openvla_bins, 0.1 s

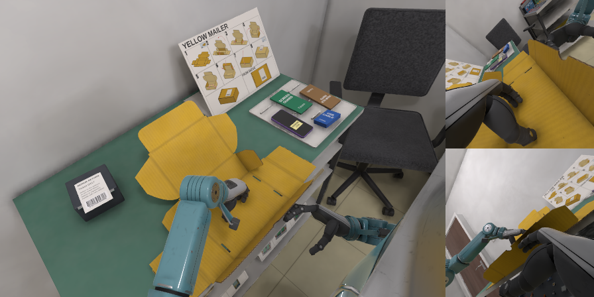R 199 214 665, -83 39 -41, -54 -76 36, 80, tips 15 0 125, 21 95 125, 4 95 125. L 34 167 738, 4 69 72, -57 61 -56, 60, tips 15 -10 124, 21 -85 125, 4 -84 125. Base. Camera 1471, -6 -68 -73

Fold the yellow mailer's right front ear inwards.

140 120 137 128 132 122 213 128 128 128 128 128 128 128 128 128 128 128 128 128 128 128 163 128 128 128 128 128 128 128 128 128 128 128 128
